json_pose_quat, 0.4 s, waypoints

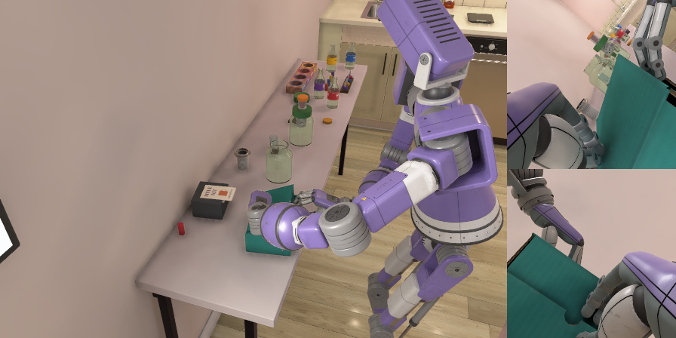R 383 9 82, 83 2 -56, 56 1 83, 18, tips 15 30 125, 21 63 125, 4 63 125, -12 64 122. L 508 68 108, 30 -41 -86, 2 91 -42, 0, tips 14 -46 123, 21 -52 126, 4 -51 125, -13 -51 122. Base. Camera 309 1124 1023, 16 -81 -57, -98 -18 -2
{"right": {"position": [0.383, 0.009, 0.082], "rotation": [0.328, 0.618, 0.632, 0.334], "gripper": 0.018, "thumb": [0.015, 0.030, 0.125], "index": [0.021, 0.063, 0.125], "middle": [0.004, 0.063, 0.125], "ring": [-0.012, 0.064, 0.122]}, "left": {"position": [0.508, 0.068, 0.108], "rotation": [0.148, -0.020, 0.965, -0.213], "gripper": 0.000, "thumb": [0.014, -0.046, 0.123], "index": [0.021, -0.052, 0.126], "middle": [0.004, -0.051, 0.125], "ring": [-0.013, -0.051, 0.122]}, "base": [0.000, 0.000, 0.000]}

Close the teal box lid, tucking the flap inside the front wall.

{"right": {"rotation": [0.328, 0.619, 0.632, 0.333], "gripper": 0.019, "index": [0.021, 0.066, 0.126], "middle": [0.004, 0.064, 0.125]}, "left": {"position": [0.506, 0.068, 0.103], "rotation": [0.147, -0.019, 0.966, -0.210], "thumb": [0.017, -0.063, 0.116], "index": [0.020, -0.038, 0.120], "middle": [0.005, -0.046, 0.123]}}
